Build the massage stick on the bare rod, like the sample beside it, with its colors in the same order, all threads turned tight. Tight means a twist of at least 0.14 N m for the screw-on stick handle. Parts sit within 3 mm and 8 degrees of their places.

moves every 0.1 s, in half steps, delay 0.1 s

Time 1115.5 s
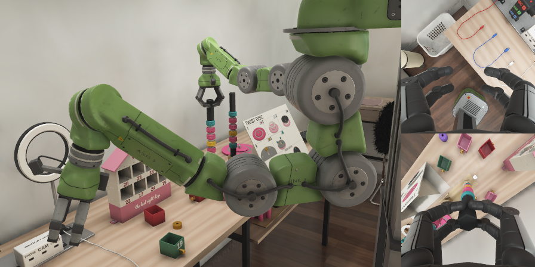C517 R508583624500600500400500498003t518489631i518508631m482509631r482492631e548545562 L434591396466594494482500598052t518534633i518467633m482466633r482534633e522571400

R502498495498590499500
R502498496498570499500
R502498496500552500500
R502496495500536500500
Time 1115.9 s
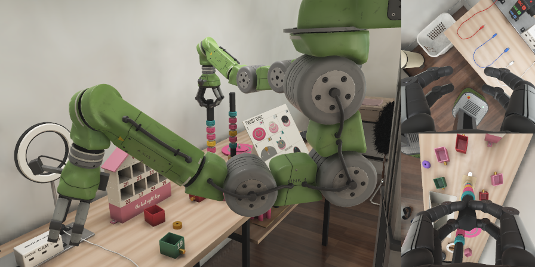C517 R507583624500600500414500550003t518489631i518508631m482509631r482492631e547545562 L434591396466594494482500598052t518534633i518467633m482466633r482534633e522571401

R502496495500520500500
hold
hold
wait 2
R503496493
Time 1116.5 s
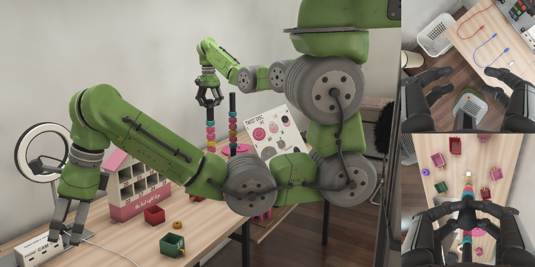C517 R507583624500600500418501557003t518489631i518508631m482509631r482492631e547545562 L434591396466594494482500598052t518534633i518467633m482466633r482534633e522571401

hold
hold
R503496493500508500500
R503496493500512500500
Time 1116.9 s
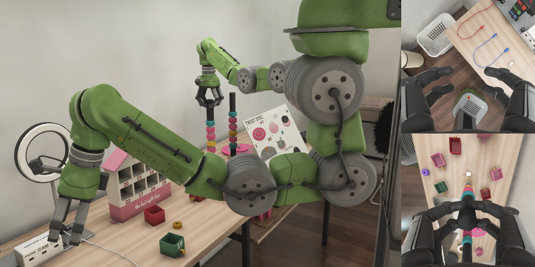C517 R508583623500600500418500558003t518489631i518508631m482509631r482492631e547545562 L434591396466594494482500598052t518534633i518467633m482466633r482534633e522571400

R502496495500510500500
hold
hold
R503496493502508501500
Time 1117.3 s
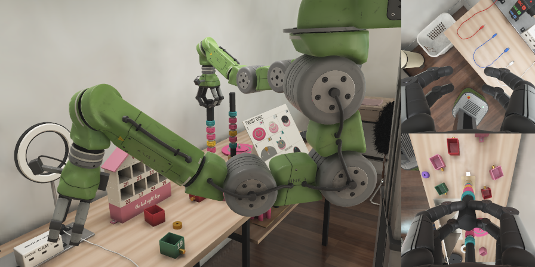C517 R507583623500600500421501562003t518489631i518508631m482509631r482492631e547545562 L434591396466594494482500598052t518534633i518467633m482466633r482534633e522571400

R503496493502512501500
hold
R502496495499504502500
hold
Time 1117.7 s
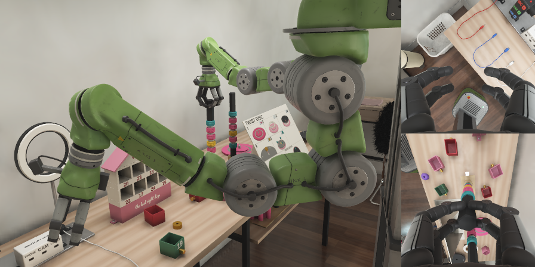C517 R508583623500600500424500565003t518489631i518508631m482509631r482492631e547546562 L434591396466594494482500598052t518534633i518467633m482466633r482534633e522571400

R502496495500502500500
hold
R503496493500502500500
R503496493500508500500
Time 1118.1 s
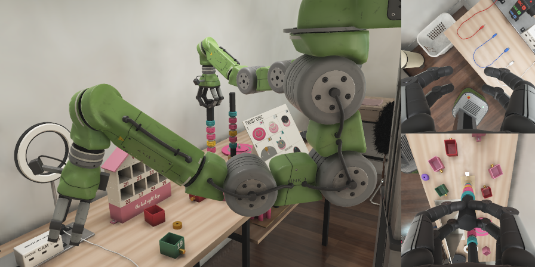C517 R507583623500600500425500566003t518489631i518508631m482509631r482492631e547546562 L434591396466594494482500598052t518534633i518467633m482466633r482534633e522571400

R502496495500512500500
R502496495500510500500
hold
hold
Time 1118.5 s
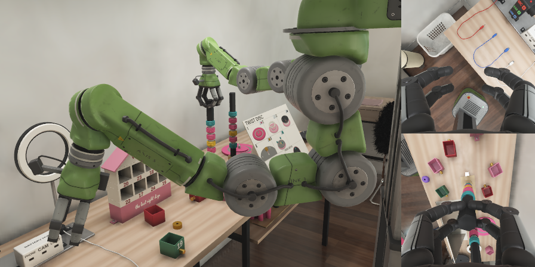C517 R507583623500600500428500570003t518489631i518508631m482510631r482492631e547546562 L434591396466594494482500598052t518534633i518467633m482466633r482534633e522571400

R502496495500506500500
R503496493500512500500
hold
hold
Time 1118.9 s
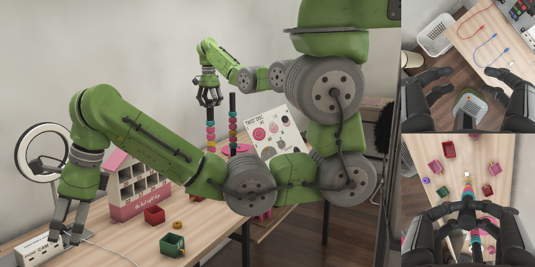C517 R508583623500600500431500572003t518489631i518508631m482510631r482492631e547546562 L434591396466594494482500598052t518534633i518467633m482466633r482534633e522571400

R502494495t500508495i500489492m500488493r500510493
Rt500503499i500496498m500495498r500504498
Rt500499500i500501500m500501500r500499500
Rt500498500
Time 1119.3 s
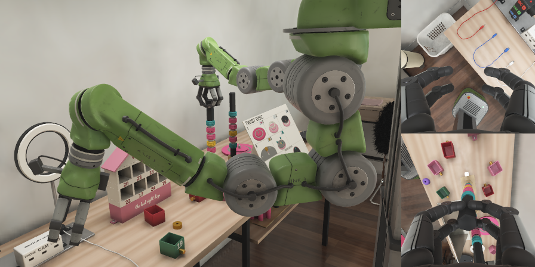C517 R507583624500600500431500573003t518488631i518508631m482510631r482493631e547545562 L434591396466594494482500598052t518534633i518467633m482466633r482534633e522571400

R503492493t500497500i500503500m500502500r500497500
R503488493t500497500i500504500m500503500r500496500
R502476495t500495500i500508500m500506500r500491500
R504464495502502501500t500490500i500514498m500512499r500485499
R507460490504502502500t500488500i500517498m500514499r500480498
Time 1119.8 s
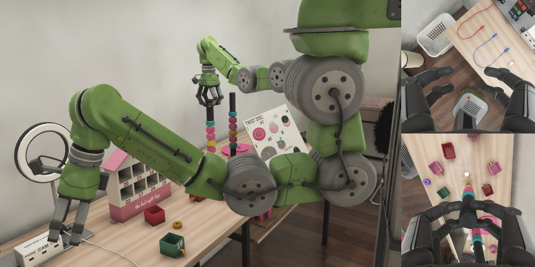C517 R507581623500600500432500573012t518484631i518512631m482514631r482488631e547544562 L434591396466594494482500598052t518534633i518467633m482466633r482534633e522571400

R511462485504500502500t500492501i500511500m500510500r500489500
R511462481505500504500t500497500i500505500r500496500
R515466476508500506500m500501500
R521476468514500508500t500501499i500499500
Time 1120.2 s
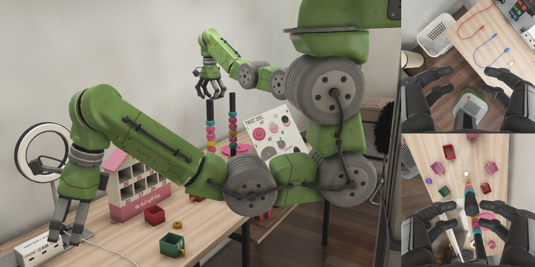C517 R509573621497600503432496574037t518474632i518527630m482526630r482473630e550541558 L434591396466594494482500598052t518534633i518467633m482466633r482534633e522571400

R527484460517500510500r500501500
R526488457517500512500
R524490461515500511500
R520492470512500508500e521526463
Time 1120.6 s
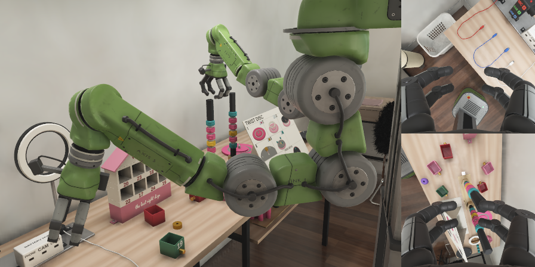C517 R514570614490598515433482572035t518474631i518526630m482526630r482474630e557550548 L434591396466594494482500598052t518534633i518467633m482466633r482534633e522571401

R514494480509500504500e513514475
R505494489e506504487
R502498495e501500498
Re499498502
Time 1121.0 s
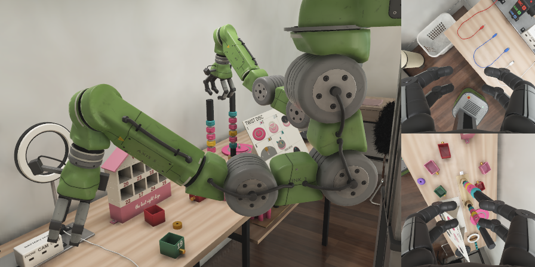C517 R516569610487597521434476571035t518474631i518526630m482526630r482474630e559552544 L434591396466594494482500598052t518534633i518467633m482466633r482534633e522571401

hold
hold
hold
R503498499
R501500503
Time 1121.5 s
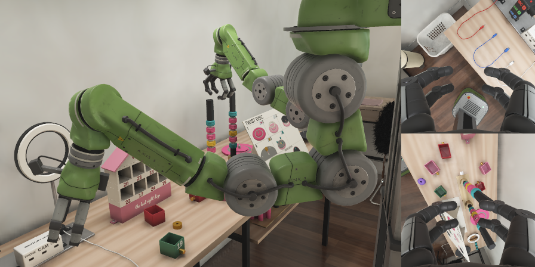C517 R516569610487597520434476571035t518474631i518526630m482526630r482474630e559552544 L434591396466594494482500598052t518534633i518467633m482466633r482534633e522571401

hold
hold
hold
hold
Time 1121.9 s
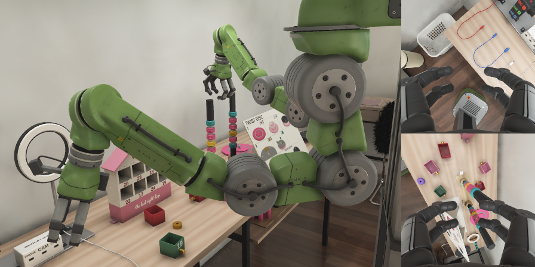C517 R516570611487597520434476571035t518474631i518526630m482526630r482474630e559552544 L434591396466594494482500598052t518534633i518467633m482466633r482534633e522571401

hold
hold
hold
hold
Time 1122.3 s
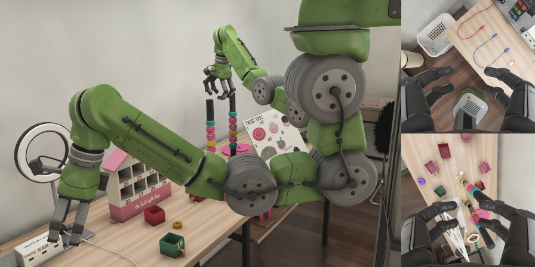C517 R516570611487597521434476571035t518474631i518526630m482526630r482474630e559552544 L434591396466594494482500598052t518534633i518467633m482466633r482534633e522571401

hold
hold
hold
hold
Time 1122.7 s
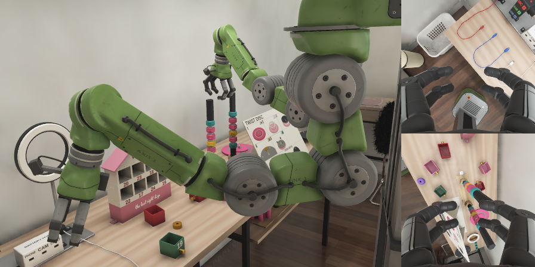C517 R516570611487597520434476571035t518474631i518526630m482526630r482474630e559552544 L434591396466594494482500598052t518534633i518467633m482466633r482534633e522571401

done
